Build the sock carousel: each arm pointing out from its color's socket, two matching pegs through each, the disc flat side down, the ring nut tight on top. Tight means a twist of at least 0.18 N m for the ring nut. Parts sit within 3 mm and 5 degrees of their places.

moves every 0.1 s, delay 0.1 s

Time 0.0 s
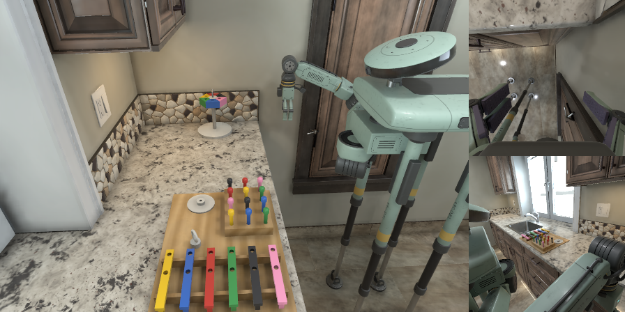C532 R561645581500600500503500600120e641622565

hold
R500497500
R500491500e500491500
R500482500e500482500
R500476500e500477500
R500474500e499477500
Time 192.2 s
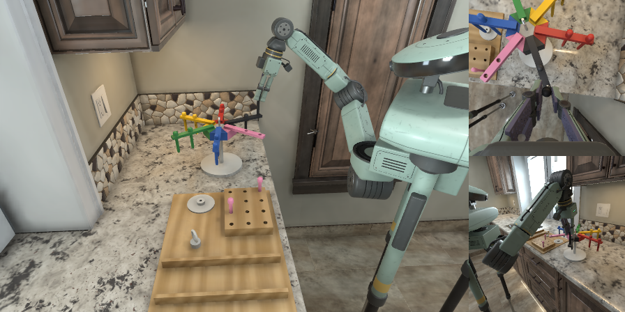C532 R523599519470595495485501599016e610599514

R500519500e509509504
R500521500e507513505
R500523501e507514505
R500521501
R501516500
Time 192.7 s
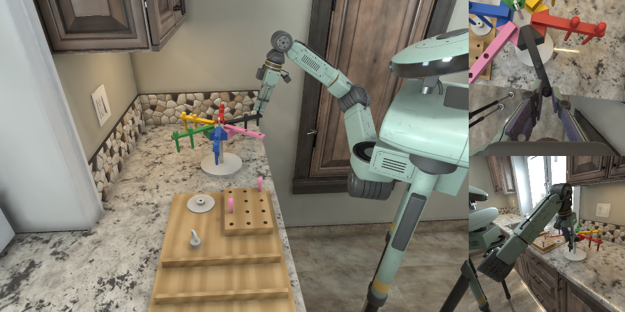C532 R523610519470595495485501599016e614605517

R500511500
R500506500
hold
hold
R500500500500500500514
hold
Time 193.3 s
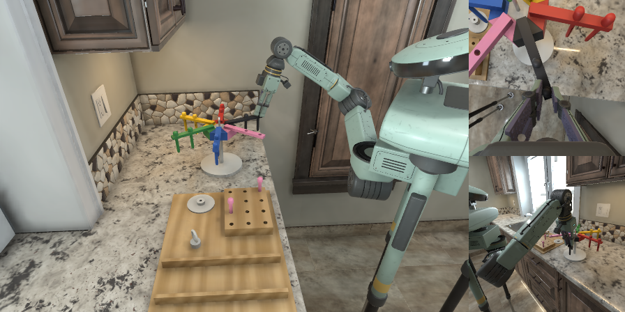C532 R523613519470595495485501599016e615607517

hold
hold
R500498500
R500490498500499500500
R499482494500498500500
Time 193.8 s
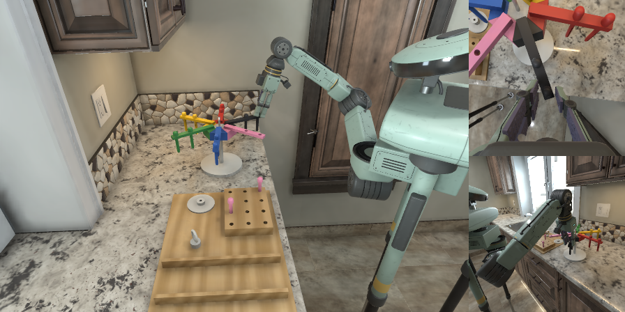C532 R523612519470595495485501599031e615606517

R498477482500494500500e491486495
R497478469500490500500e490486495
R496483457500487500500e488489496
R496490450500485500500e487494498
R497497448500484500500e487498499
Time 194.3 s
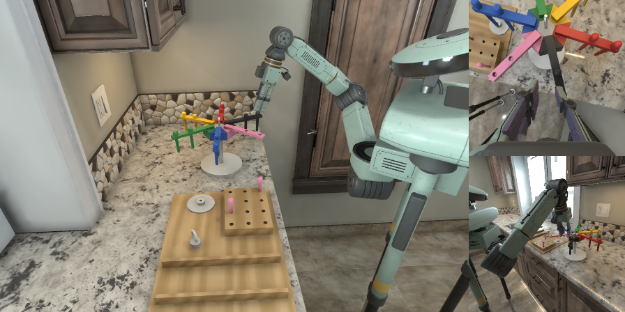C532 R521602504471595490469500595031e608600515

R498503449500484500500e486501500
R499508449499483500500e485505502
R499512449499482500500e483505502
R500516452499483500500e483507502
R501521451499483500500e481509502
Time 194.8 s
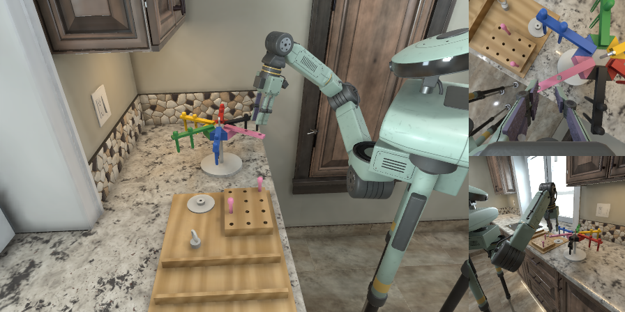C532 R519605476475595482441500581031e600601516

R502525454500483500500e481511503
R502529456500483500500e480512503
R503533460499485500500e481515503
R503536465499487499500e482518503
R503539472499489499500e487519504
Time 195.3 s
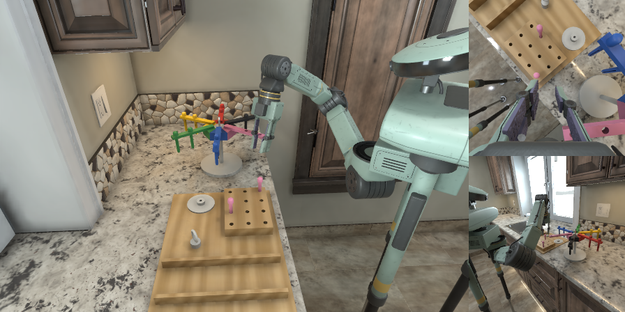C532 R519621453482595476420500560031e590608518

R502540480499493500500
R501533491
R501525498500499500500
R500516500
R500509500
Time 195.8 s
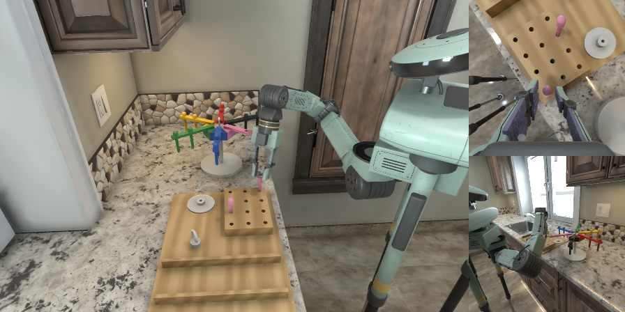C532 R520638445484595474415500552031e588617520

R500504500
hold
hold
hold
R500500501500500500482
hold
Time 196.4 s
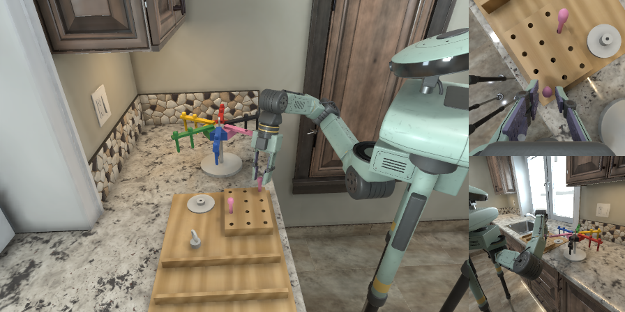C532 R520640445485595473415501552029e588618520

hold
hold
hold
hold
R500495500500500500495
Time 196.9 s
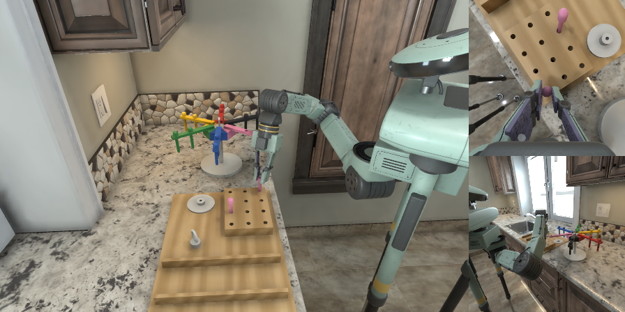C532 R520640446485595473415501552016e588618520

R500486500e500491498
R500479499e500486497
R500476499
R500482500
R500492500
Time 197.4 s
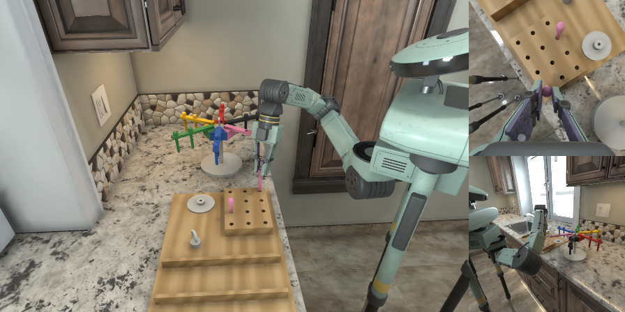C532 R520630445485595474415501552016e587612518

hold
R500500500
hold
R499496504
R496489510
R494479517
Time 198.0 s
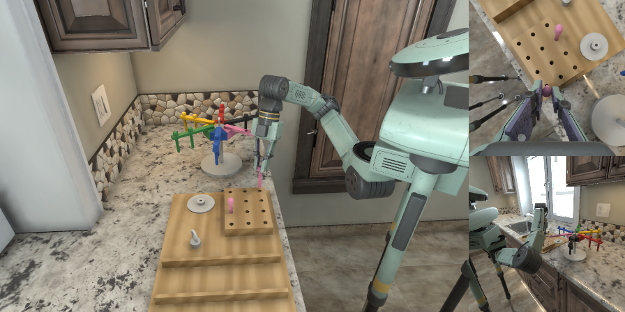C532 R519628447484595473415501552016e587611518

R492469523e502489497
R490462527500500501500e501485495
R489458529e498483493
R488456531e496481491
R488457531e494480490
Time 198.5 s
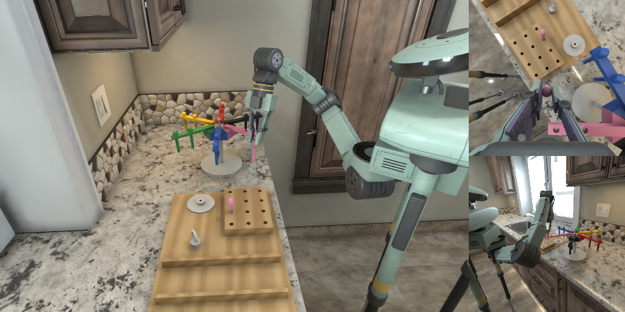C532 R514607462484595473415500552016e586604515

R489460533e493481490
R489466536e496481490
R491476536e503481491
R494491532e509487495
R496501524501501500500e509493498
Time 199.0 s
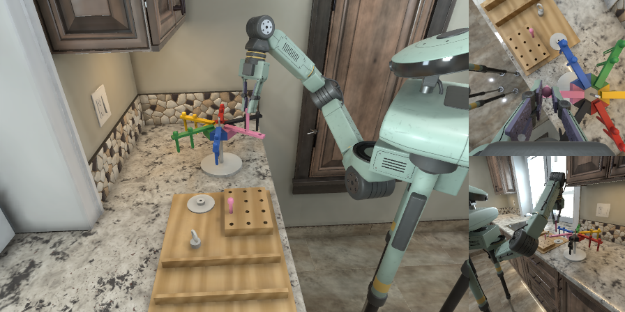C532 R510592481484595473414501552016e586594511

R498506512e505499501
R499505504e503501501
R500504501
hold
R500501500
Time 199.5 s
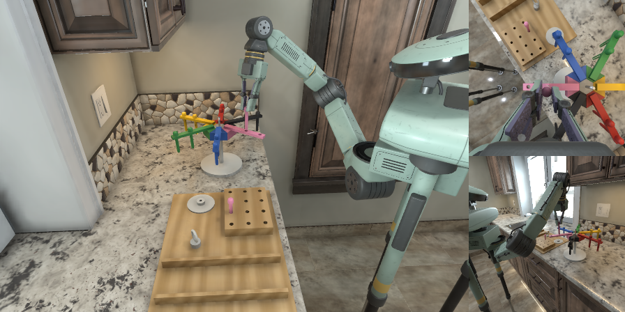C532 R510594484484595473415500553016e588595511

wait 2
R500502500
R499504501
R499507501
R500509500
R500512500
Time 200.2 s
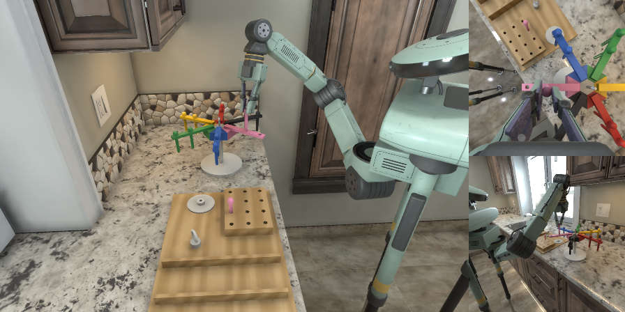C532 R510597485484595473415500552016e588596512

R500515500
R499519500
R500521500e506511507
R500522500e507510506
R500520501
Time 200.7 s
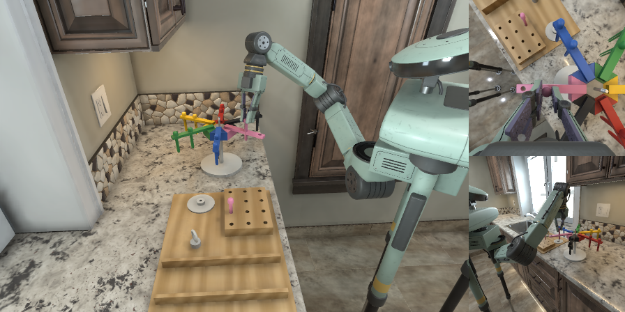C532 R510607485484595474415500552016e591602515

R499516501
R500511500
hold
R500502500
hold
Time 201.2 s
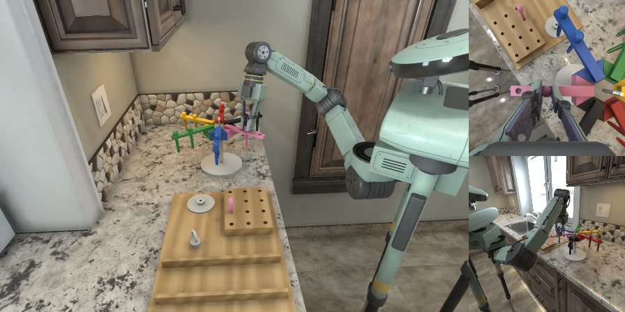C532 R509612485484595473415500553016e592606517

hold
R500500500500500500514
hold
hold
hold
R499499500
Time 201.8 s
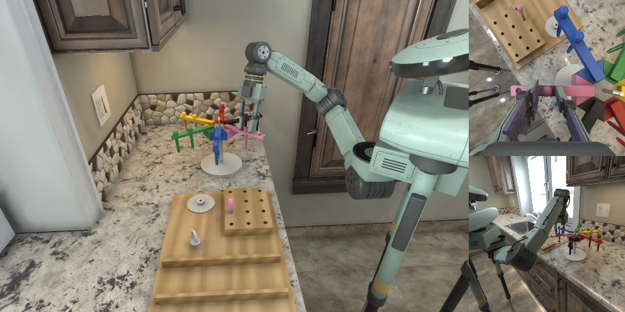C532 R510612485484595474415500553030e592606517

R499491498
R499483494
R497483481e491484492
R495489466e489484491
R493498456e487489492
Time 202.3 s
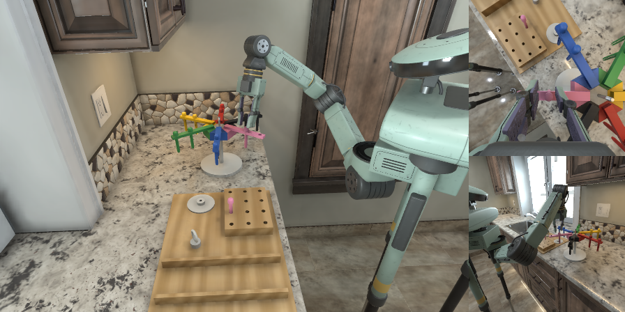C532 R508606477484595474415500553031e588600514

R492505453e485492492
R491511452e484493492
R492514452e483495492
R492517451e479498492
R492519453e471509494
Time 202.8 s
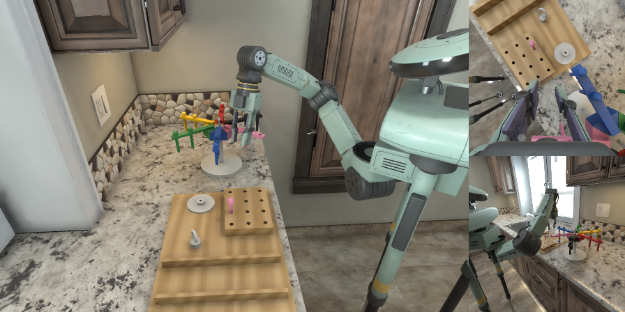C532 R502612451484595474415500553031e578597510

R492521454e469510493
R492523457e473507491
R493526457e468514490
R494528459e469516490
R494532465e477511491
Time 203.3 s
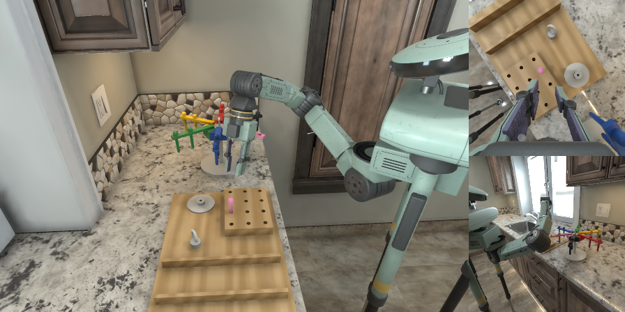C532 R497625427484595474415500553031e561603505

R496532473e484508493
R498529485e491511499
R499523496e498510503
R500516501e501507504
R500509501e501505503
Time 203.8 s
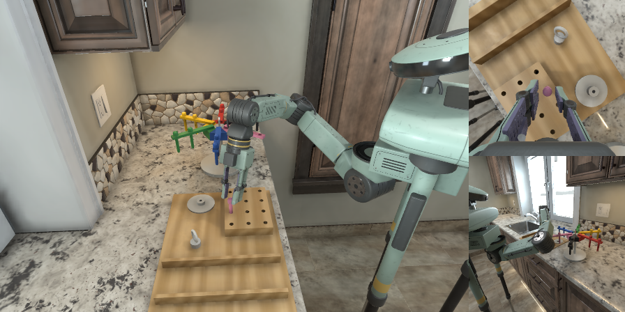C532 R496639420484595474415500553031e557607505

R500504500e500503501
hold
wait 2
R500500500500500500482
hold
hold
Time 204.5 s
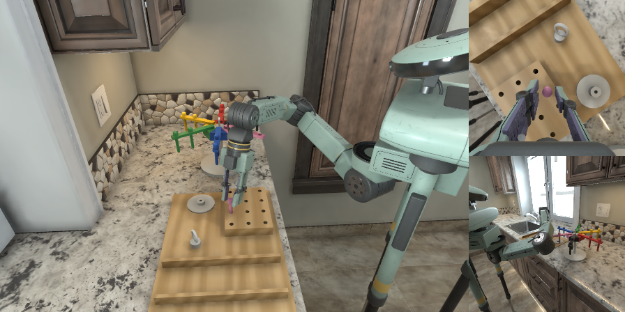C532 R496640419484595473415500553028e557608505

hold
hold
hold
R500495500500500500495
R500486500
